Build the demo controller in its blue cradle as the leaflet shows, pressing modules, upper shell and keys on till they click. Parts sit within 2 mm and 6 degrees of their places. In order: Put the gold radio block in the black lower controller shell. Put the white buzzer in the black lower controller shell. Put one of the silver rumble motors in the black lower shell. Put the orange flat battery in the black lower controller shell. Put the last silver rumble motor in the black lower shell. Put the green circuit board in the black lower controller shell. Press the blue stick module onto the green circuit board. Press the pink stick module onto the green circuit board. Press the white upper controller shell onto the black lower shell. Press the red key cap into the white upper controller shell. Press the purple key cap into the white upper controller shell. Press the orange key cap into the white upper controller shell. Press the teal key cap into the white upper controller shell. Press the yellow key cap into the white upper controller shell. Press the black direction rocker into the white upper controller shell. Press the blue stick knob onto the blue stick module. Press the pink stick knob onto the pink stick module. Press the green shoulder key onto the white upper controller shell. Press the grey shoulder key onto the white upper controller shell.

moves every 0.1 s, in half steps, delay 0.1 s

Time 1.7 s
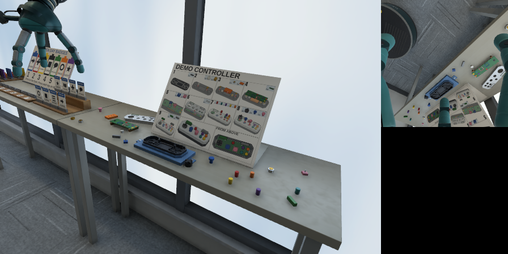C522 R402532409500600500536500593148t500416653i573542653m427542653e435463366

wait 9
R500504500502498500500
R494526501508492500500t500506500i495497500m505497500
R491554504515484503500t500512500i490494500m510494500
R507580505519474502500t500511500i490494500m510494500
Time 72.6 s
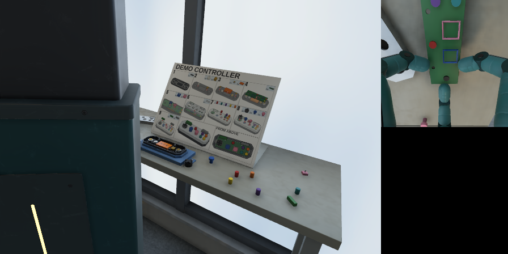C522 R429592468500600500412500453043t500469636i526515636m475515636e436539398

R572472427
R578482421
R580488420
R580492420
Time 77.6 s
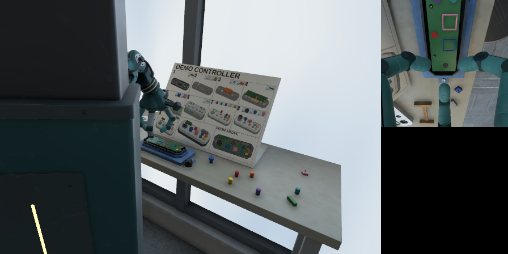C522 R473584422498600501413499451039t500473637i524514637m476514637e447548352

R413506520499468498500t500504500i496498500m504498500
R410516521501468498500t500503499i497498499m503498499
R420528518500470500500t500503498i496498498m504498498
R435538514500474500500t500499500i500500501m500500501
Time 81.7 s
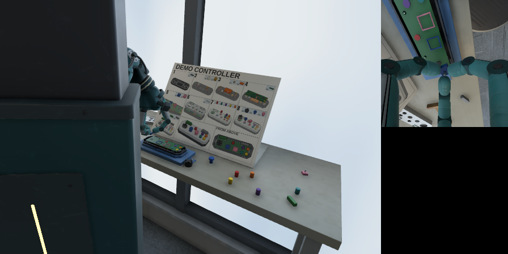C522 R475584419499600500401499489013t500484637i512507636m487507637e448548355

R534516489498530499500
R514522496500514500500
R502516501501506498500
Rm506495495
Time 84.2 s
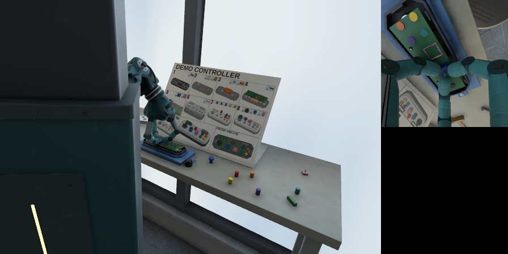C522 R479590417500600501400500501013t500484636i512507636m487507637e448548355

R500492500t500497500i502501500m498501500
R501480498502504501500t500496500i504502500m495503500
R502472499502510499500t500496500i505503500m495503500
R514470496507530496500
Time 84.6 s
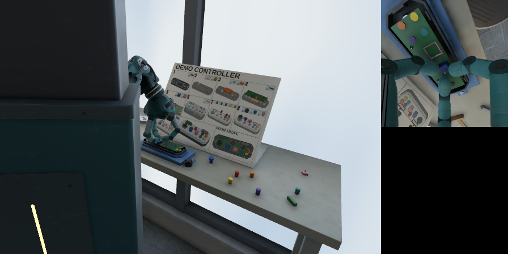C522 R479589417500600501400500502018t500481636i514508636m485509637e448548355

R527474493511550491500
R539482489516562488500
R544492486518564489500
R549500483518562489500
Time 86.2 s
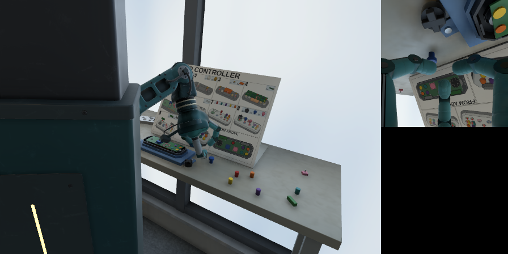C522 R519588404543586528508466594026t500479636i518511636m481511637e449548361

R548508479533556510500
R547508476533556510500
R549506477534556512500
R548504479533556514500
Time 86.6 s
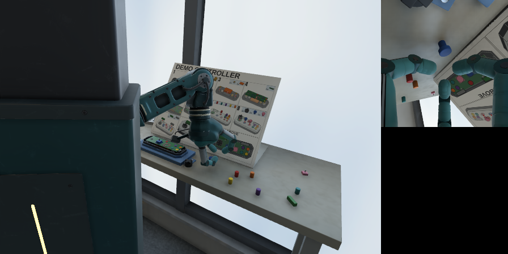C522 R529590399549582529545447572026t500479636i518511636m481511637e453548364

R546504480533556514500
R546504480535556517500
R544504480535554517500
R546502480534554519500
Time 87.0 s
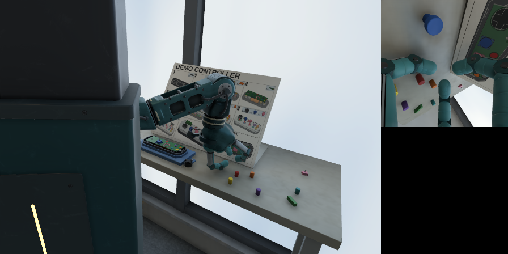C522 R539591395552580529573441534026t500479636i518511636m481511637e460547365

R545500482532554520500
R545498482532554520500
R544498484532554520500
R544498486531556522500
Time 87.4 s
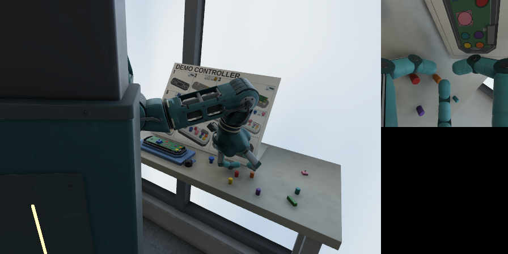C522 R549591391552581527585449489026t500479636i518511636m481511637e469546365

R546498486531556524500
R545496488529556523500
R545496488527556523500
R545494490526556524500
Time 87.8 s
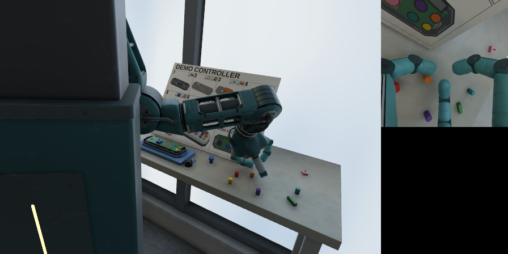C522 R559591388548584524576473442026t500479636i518511636m481511637e480542362

R544494492526556526500
R545492495524558526500
R547492497522560525500
R546490499520560525500
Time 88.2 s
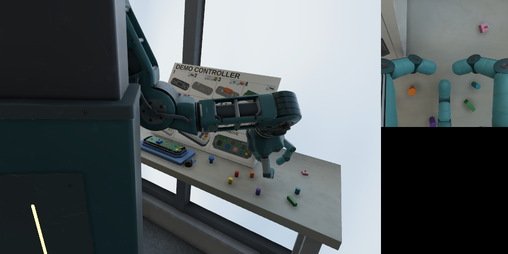C522 R569590387541589521548498413026t500479636i518511636m481511637e488539361

R546490501519560527500
R545492503517560526500
R545494503513560525500
R544494505512560524500
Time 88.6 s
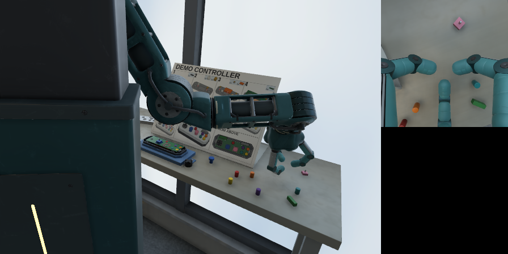C522 R577588387533593517512514402026t500479636i518511636m481511637e494536361

R544494507510562524500
R541496508510562524500
R539498509508564521500
R538502511504564520500
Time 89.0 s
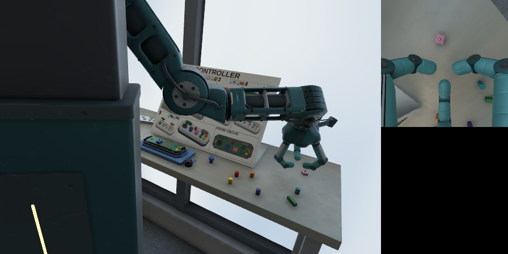C522 R587588388520597512460519410026t500479636i518511636m481511637e503529364

R535506515503564520500
R530512517502562515500
R522518517500558513500
R514518515500546508500
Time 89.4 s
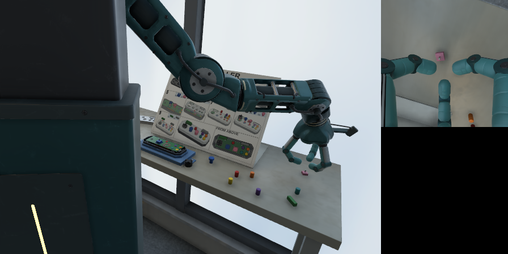C522 R593589391512599507426513434026t500479636i518511636m481511637e508525368

R507516512501532502500
R502510507500518500500
R499504502
hold
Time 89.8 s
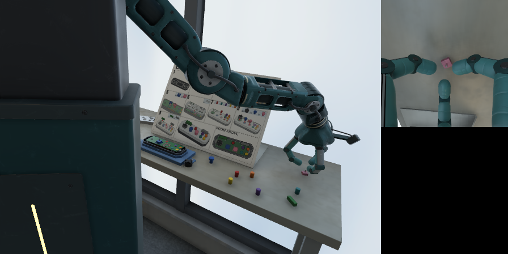C522 R595592393509599505412510454026t500479636i518511636m481511637e510522372

hold
R500516500500502500500
R498530499500506500500
R498530499
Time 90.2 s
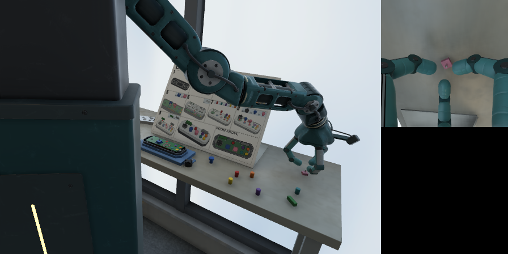C522 R595593393509599505411511455026t500479636i518511636m481511637e510522372

R500520500500502500500
hold
hold
hold
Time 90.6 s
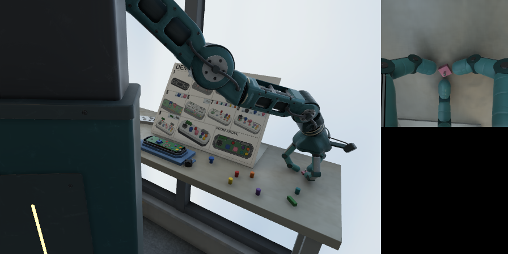C522 R594598393509599504410510457026t500479636i518511636m481511637e512520373

Rt500506500i496498501m505497500
hold
Rt500505500i496498500
Rt500504500i495497500m505497500
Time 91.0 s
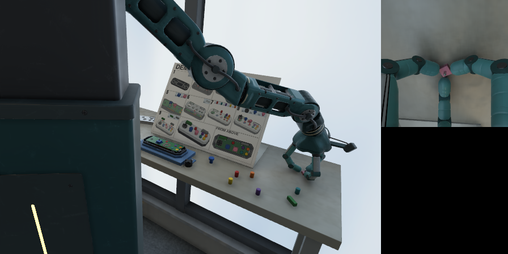C522 R595598393509599504410510457017t500484636i515509637m485509637e512520373

Rt500504500i495497500m505497500
Rt500499500i495497500m501500500
Rt500501498i498499497m503498497
Rt500503496i496498495m505497495
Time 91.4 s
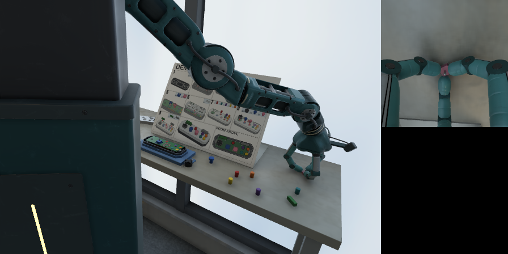C522 R595598393509599504410510457013t500484637i512507638m487507638e512520373

R500502500t500503498i498499497m504498497
hold
hold
R496486499500498500500
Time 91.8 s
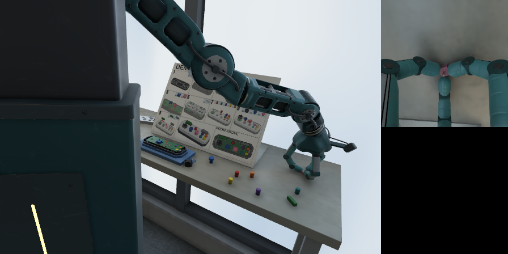C522 R595598393509599504410510457013t500484636i512507636m487507637e512520373

R488472498500494500500
R464464495500488500500
R438464492500482500500
R415468491499476502500t500504497i497498498m504496496
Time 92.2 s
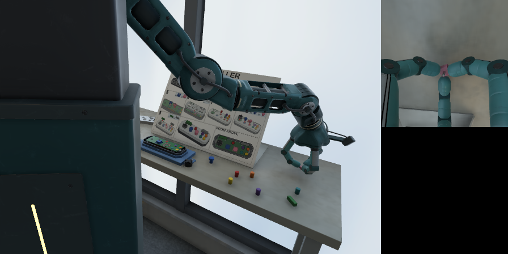C522 R590593393509599505413510452013t500484637i512507636m487507637e506526371

R402472492499472502500i497498498m505496496
R393476495499470502500t500505497i497497498m505496496
R390480499501470502500i497497498m505496496
R390484505501470502500t500504497i497497498m505496496
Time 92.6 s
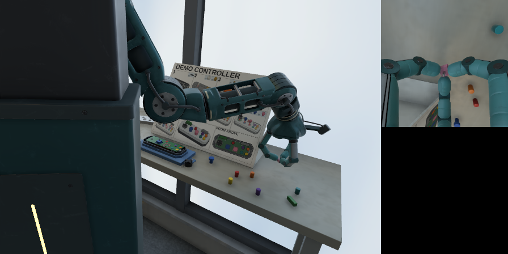C522 R570587391508599506424511436013t500484637i512507636m487507637e489538368

R390488511499470502500i497497498m505496496
R390492517499470502500i497497498m505495496
R391494524499470502500t500505497i497497498m505495496
R391494528501470502500i497497498m505495496
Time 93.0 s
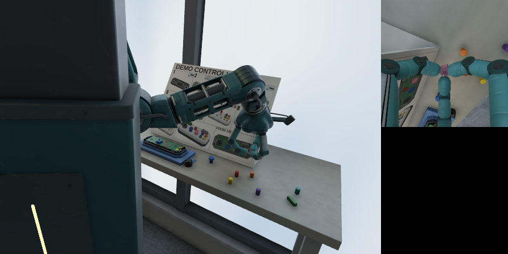C522 R547584393507599508439510422013t500484636i512507636m487507637e471545365

R393496531499470504500i497497498m505495496
R394498533499470502500i497497498m505495496
R394500535499470502500i497497498m505495496
R393500537501470502500i497497498m505495496
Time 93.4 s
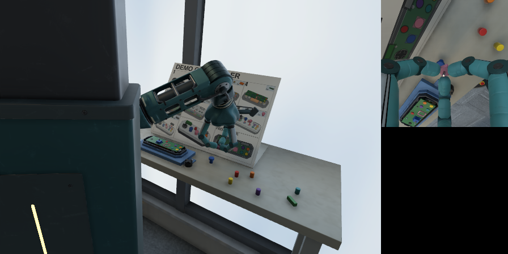C522 R525583400505600508457510410013t500484637i512507636m487507637e456548364

R393500537501470502500i497497498m505495496
R394500535502468501500i497497498m505495496
R395502536502468501500i498497499m505495496
R402506534502470501500i498497499m505495496
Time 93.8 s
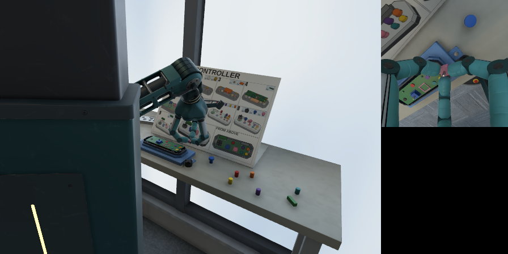C522 R503583407503600509478510403013t500484637i512507636m487507637e442548359

R414510529501472502500i498497499m505495496
R437516521501480502500i498497498m505495496
R465520513501488502500i498497498m504495496
R484518506502494501500t500503497i500498499m503496497
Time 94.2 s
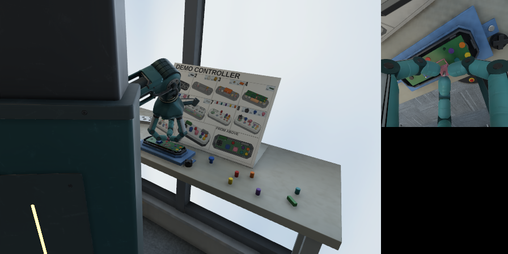C522 R486586413501600510495510401013t500484637i512507636m487507637e434546350

Ri500498499m503496497
Rt500504497i500498499m503496497
Ri500498500m503496498
Ri499498500m503496498
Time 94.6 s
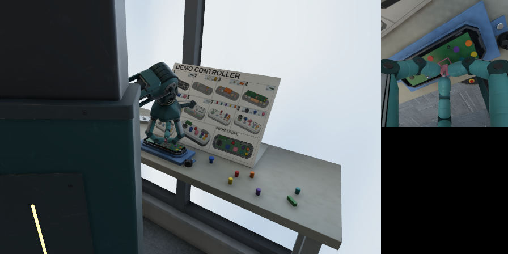C522 R486587413501599511496511401013t500484636i513507636m487507637e433546350

R502502501500494500500i499498500m503496498
R502504501500484500500i499498499m503496497
R502506501500482500500i498497498m503496497
R500506500i498497498m503496497
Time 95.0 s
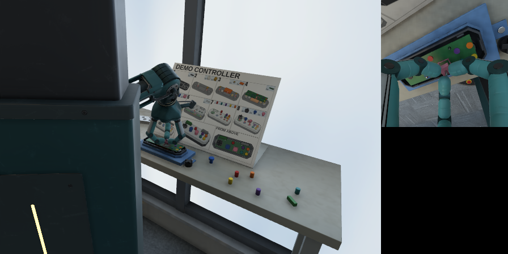C522 R486588413500599511503511401013t500485635i513508637m487507637e434546351

R501508498500496500500t500503499i498497498m503496497
R501510498i498497498m503496497
R500510500i498497498m503496497
R500508500i498497498m503496497
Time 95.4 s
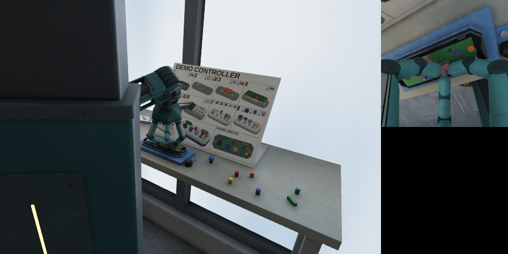C522 R486589413500599511506511401013t500485636i513508637m487507637e434546352

R500508500i498497498m503496497
R501508498t500504497i497496498m504496497
R501508498i497496498m504495497
R501508498i497496499m504495497
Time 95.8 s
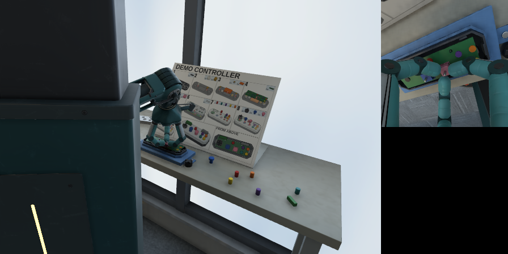C522 R486590413500599511506511401013t500485637i513508636m487507636e434546351

R500508500i497496498m504495497
Ri497496498m504495497
Ri497496498m504495497
Ri497496498m504495497
Ri497496498m504495497
R501506498t500502499i498498499m502498499
R500502500t500500501i499500500m501500500
R500500500t500499500i501500500m499500500
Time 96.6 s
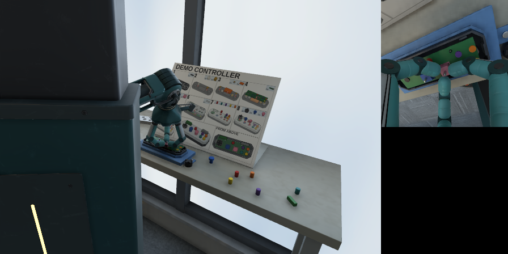C522 R486590413500599511506511401013t500485636i513508636m487507636e434546351

R500498500t500498500i502501500m498501500
R500490500t500497500i503502500m497502500
R497476503500498500500t500495500i505503500m495503500
R484468520498492499500t500490500i509505500m491505500
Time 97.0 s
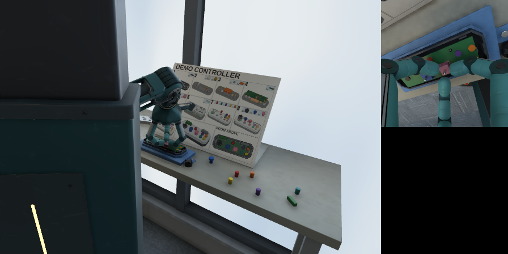C522 R486589413500599511506511401018t500482637i515509636m485509636e434546351

R464468545496482499500t500486501i512507501m487507501
R447474566497476497500t500485506i515509509m485509509
R438480575497474497500t500485513i512507513m488507513
R432484580498474499500t500485513i515509513m485509513
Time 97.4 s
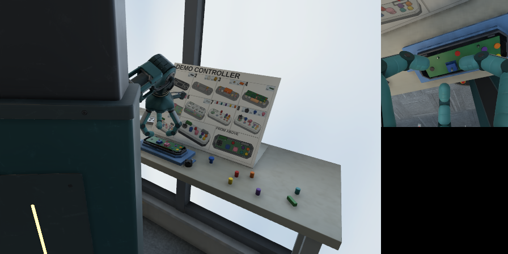C522 R478583423500600508519508402052t500466641i530517642m470517642e440547352

R431488578498476499500t500484508i516509508m484509508
R430490579498476499500t500487504i513507504m487508504
R432492580498476499500t500492501
R436494583496476499500t500495500
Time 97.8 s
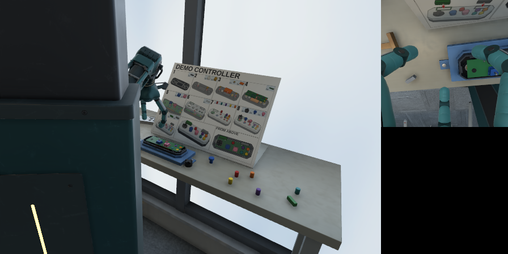C522 R463581439501600506536505407091t500447653i547527653m453527653e448548359

R441496587496474499500
R452500592498474499500
R465504596498474501500
R479508598498474501500
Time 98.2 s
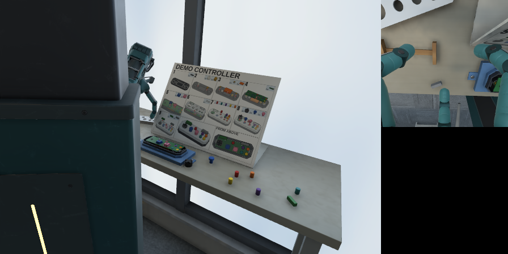C522 R452580457501600503553502415096t500444652i549528653m451528653e452547377

R493512602498474501500
R504520599499474502500
R512526591499476502500
R514528573500480500500
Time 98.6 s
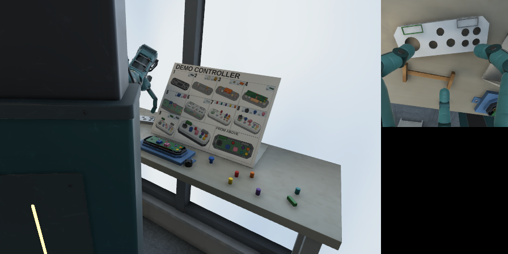C522 R450584477500600500568500426096t500444652i549528653m451528653e454540398

R513526548500484500500
R509520526500490500500
R505510510
hold
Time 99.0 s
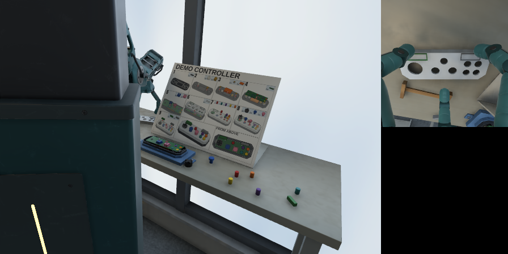C522 R452588487500600499575499433096t500444652i549528653m451528653e456533410

R501502498502500501500
hold
hold
R500514500
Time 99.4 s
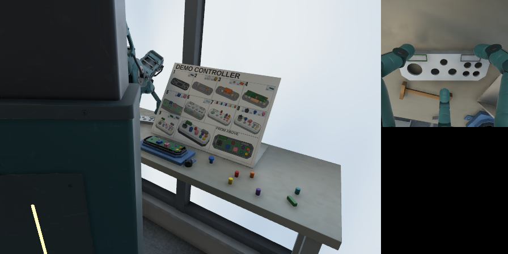C522 R452589486500600500575500433096t500444652i549528653m451528653e456534409

R500528500500502500500
R500530500
R500520500
R500510500
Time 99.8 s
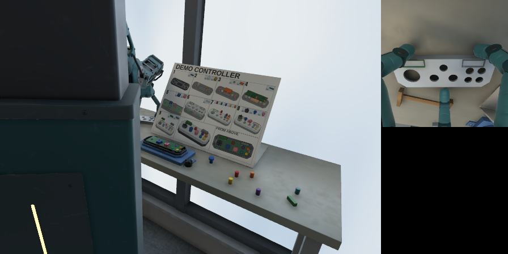C522 R453593486500600500574500433096t500444652i549528653m451528653e456534409

hold
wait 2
Rt500505500i496498500m504498500
hold
Rt500505500i496498500m504498500
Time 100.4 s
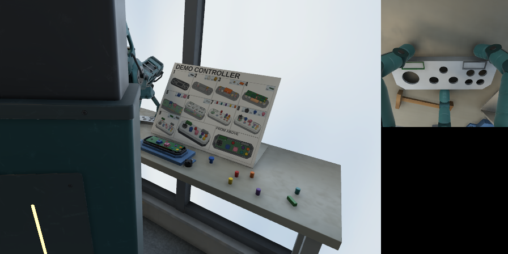C522 R453594486500600500574500433094t500445652i548528653m452528653e456534409

Rt500505500i496498500m504498500
Rt500505500i496498500m504498500
Rt500505500i496498500m504498500
Rt500505499i496497500m504497500
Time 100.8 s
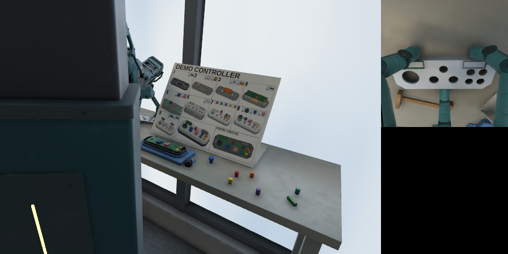C522 R453594486500600500574500433082t500452652i543525653m457525653e456534409

Rt500503499i496497499m500500499
Rt500499500i495497497
hold
Ri495497494
Ri495497493m500500501
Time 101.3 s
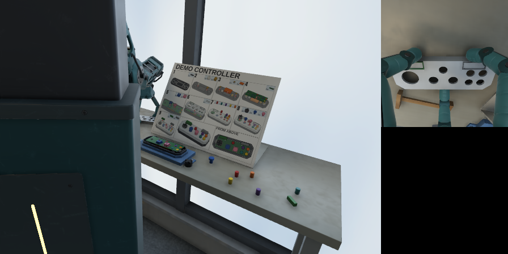C522 R453594486500600500574500433077t500453652i538522651m456525652e456534409

Rt500503500i496498500m504497500
Rt500509499i492495502m512493499
Rt500514498i487492500m519489497
Rt500512497i485491497m519489496
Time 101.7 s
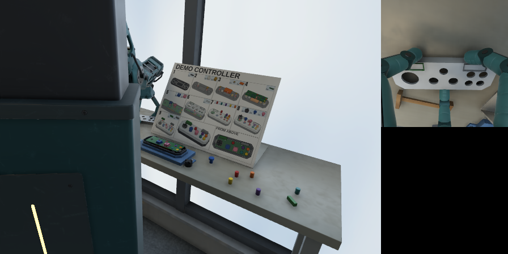C522 R453594486500600500574500433073t500456652i535520649m457525652e456534409

hold
Rt500507498
hold
hold
R499486498
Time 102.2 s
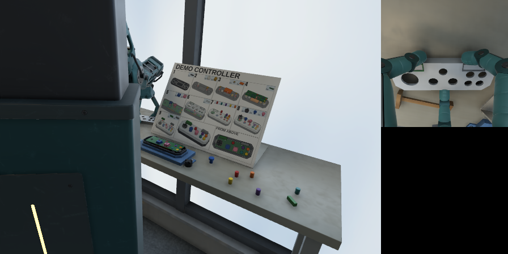C522 R453594486500600500574500433067t500462651i532518649m456525652e456534409

R495470490500502500500
R485458466500508500500
R475454438500512500500
R475456415500514500500
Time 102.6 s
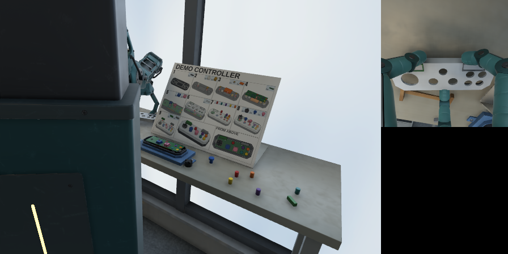C522 R451589484500600500572500431067t500462651i532518649m456525652e455536406

R482462405498516499500
R502472401498516499500
R523480402498516499500
R544488407498514499500
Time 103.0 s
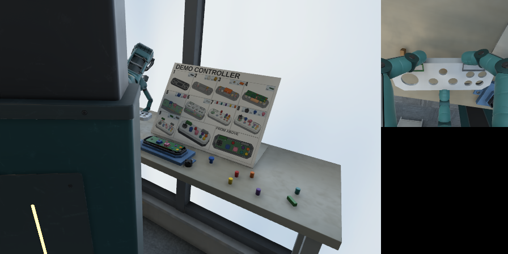C522 R448581465500600501565500424067t500462651i532518649m456525652e452544389

R559494413498512499500
R571498421498510499500
R575500424498510499500
R577500425498510499500
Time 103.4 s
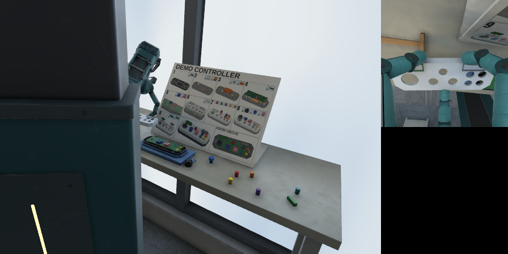C522 R459579447500600501558500418067t500462651i532518649m456525652e453547374

R577502425498508499500
R575502424498508499500
R573504424498510499500
R564506431498510499500
